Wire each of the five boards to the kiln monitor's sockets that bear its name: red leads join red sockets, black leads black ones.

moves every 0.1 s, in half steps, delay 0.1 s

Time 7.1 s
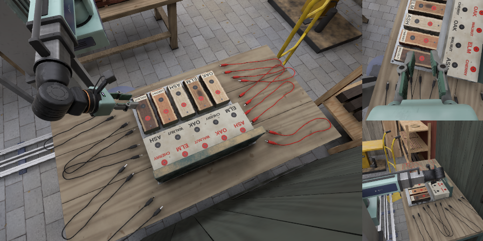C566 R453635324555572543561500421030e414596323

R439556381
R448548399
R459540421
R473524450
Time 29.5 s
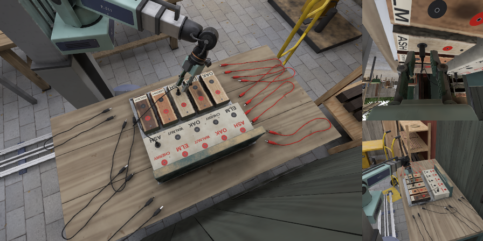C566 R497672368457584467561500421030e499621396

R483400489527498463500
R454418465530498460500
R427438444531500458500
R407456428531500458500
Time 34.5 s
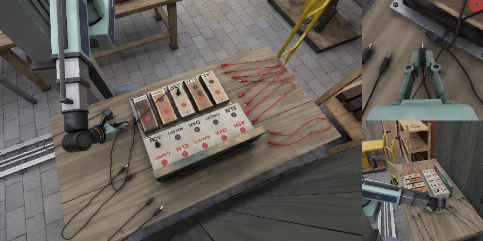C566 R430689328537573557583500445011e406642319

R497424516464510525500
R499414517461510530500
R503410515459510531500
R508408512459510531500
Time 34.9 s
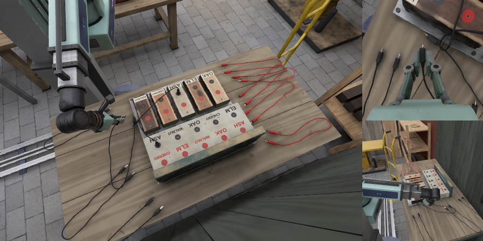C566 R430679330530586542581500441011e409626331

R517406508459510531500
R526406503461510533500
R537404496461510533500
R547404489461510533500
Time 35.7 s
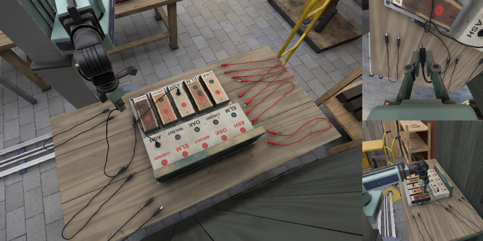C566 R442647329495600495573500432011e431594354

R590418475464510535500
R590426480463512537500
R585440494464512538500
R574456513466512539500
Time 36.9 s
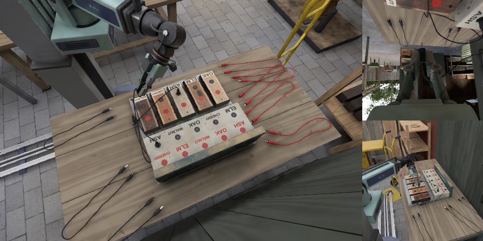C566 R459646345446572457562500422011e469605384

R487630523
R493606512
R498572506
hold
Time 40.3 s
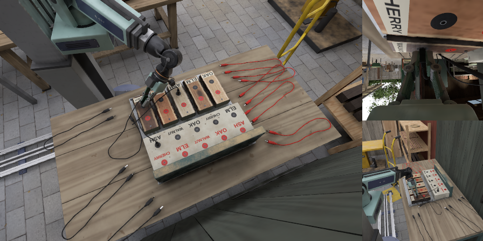C566 R456677350444571457561500421011e468630388

hold
R500500500
R506490505504500495500
R520472513509502489500
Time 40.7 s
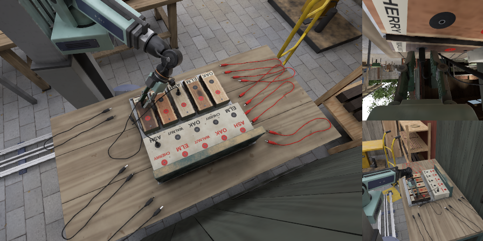C566 R456676350444571457561500421029e468630388

R535448523513502480500
R549428529521504471500
R551416523526506464500
R545416511530506460500
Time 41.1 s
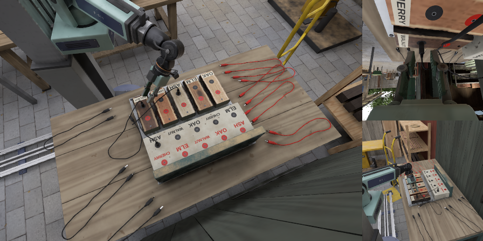C566 R462668353452580464560500420029e468621388

R535422495529506457500
R522432482529506457500
R509444466529506457500
R496454453529506457500
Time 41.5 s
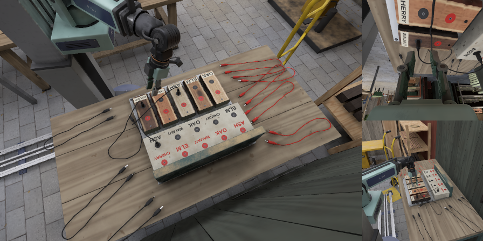C566 R467657354469592478557500418029e465604381

R482466442527506457500
R470476435527506457500
R460486429527504457500
R450496421526504454500
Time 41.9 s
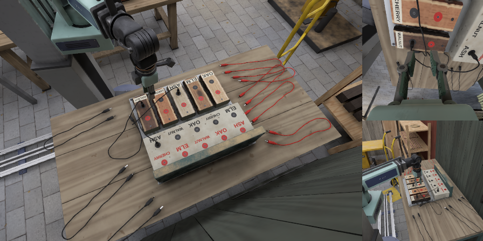C566 R465650344494600496554500416029e454596367

R441508420526504454500
R433518418526506454500
R423528420525506456500
R416538422525506456500
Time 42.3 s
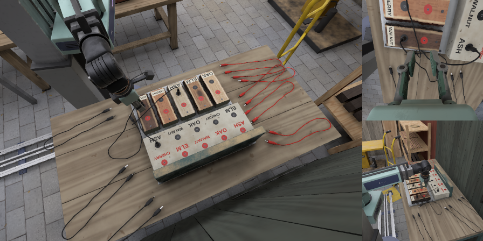C566 R457651333516598510553500415029e436597349

R411548429525504456500
R409558434524504455500
R407566443524504455500
R408574454524504455500
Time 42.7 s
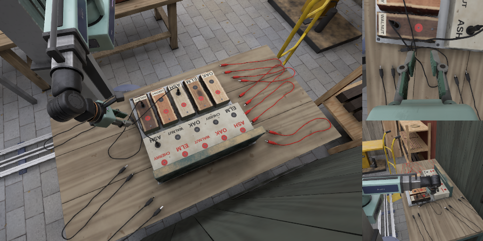C566 R442660319542587525550500413029e415607331

R412582465524504455500
R421588477524504455500
R436582487523502459500
R457568493519500467500
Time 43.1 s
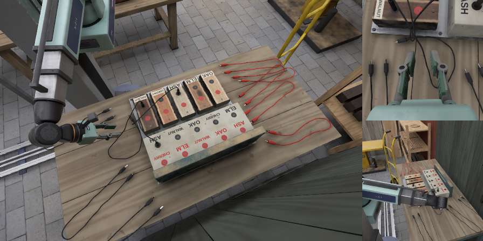C566 R428673314563569535548500412029e394626319

R476546498513500477500
R488526498
hold
R499504502501500498500
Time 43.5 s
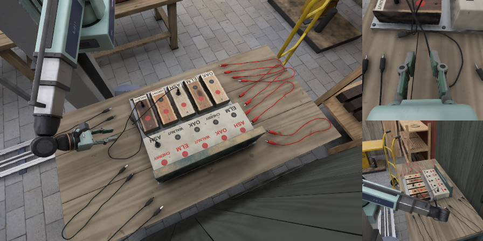C566 R424680313572558539548500412029e384640315

hold
hold
R508494493497492503492
R518490487496484505500
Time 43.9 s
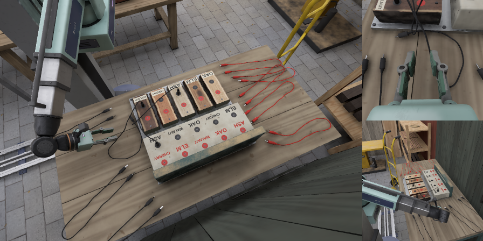C566 R423680313572557539548500412029e384641315

R541494471495474509500
R562502458494466511500
R579506450491462511500
R587506447490460512500
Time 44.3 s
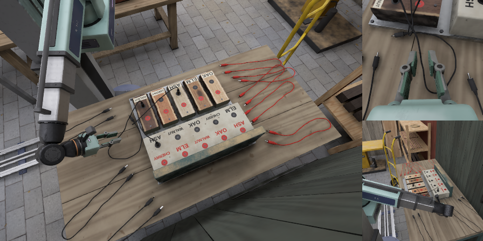C566 R429679310565561546558500419021e392639308

R588504445488458511500
R585506445490460510500
R566506456491464508500
R545506470492472507500
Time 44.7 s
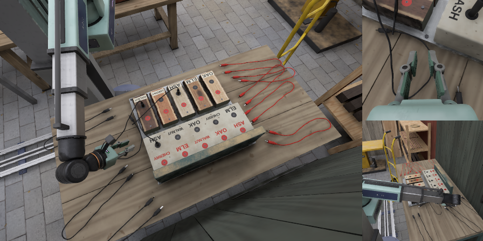C566 R444681300547568556577500436021e411637294

R523504485
R511502493
hold
hold
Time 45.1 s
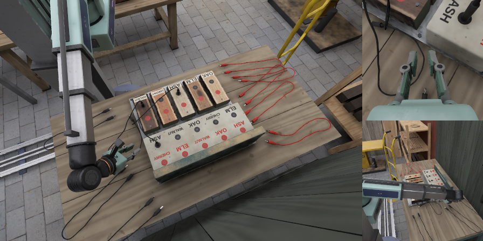C566 R448681297540571558583500444021e421636288

hold
R505516504
R508532509
R512546514
R512550514
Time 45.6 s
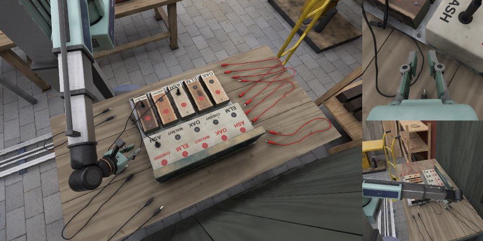C566 R449682298540571558583500444021e421638289

R508542512
R505530507
R502516504500498500500
hold
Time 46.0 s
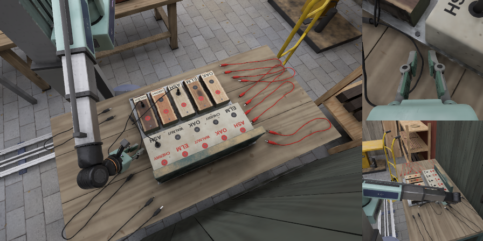C566 R451690300540571558583500444021e423644290

hold
hold
R500500500500500500478
hold
hold
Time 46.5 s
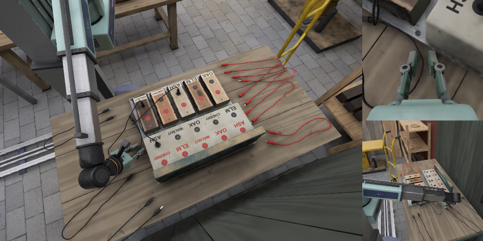C566 R451691300539571559583500444021e423644290

hold
hold
hold
R498500499500502500500
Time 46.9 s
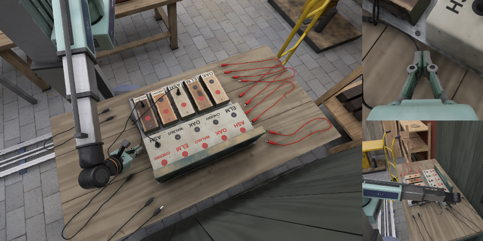C566 R451691300539571559583500444001e423644290

R485494493500506500500
R467486484500510500500
R443482472500516500500
R423482461500522500500
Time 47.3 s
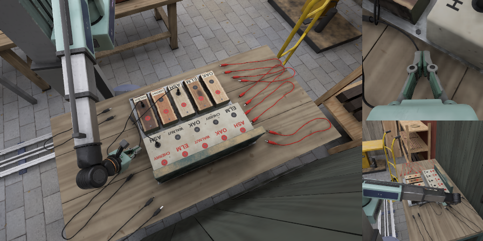C566 R449690299541571558582500442001e421644290

R411488454500524500500
R405494449500526500500
R403498448500526500500
R402500447500526500500
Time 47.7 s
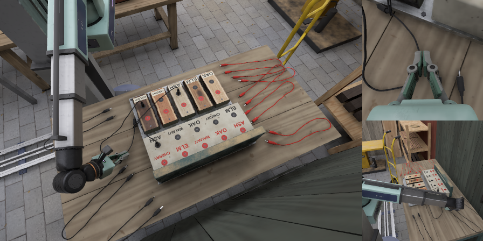C566 R436688292548571552574500432001e406642287

R402500447500526500500
R403500445499526502500
R403504448499526502500
R405510452500526500500
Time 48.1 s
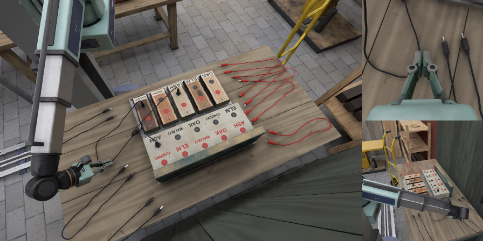C566 R420688283555570545563500422001e389642282

R419516460500522500500
R437518470500518500500
R461514481
hold
